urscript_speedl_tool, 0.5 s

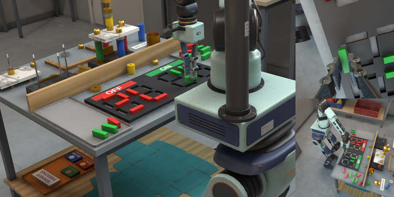R 95 682 1610, 0 100 0, -67 0 74, 15. Base. Camera 750, -4 43 90, 100 8 0

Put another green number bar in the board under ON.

speedl(in_tool([0.000, 0.000, 0.011, 0.00, 0.00, -0.02]), a=5)
rq_move(239)
set_base([0.000, 0.000, 0.000])
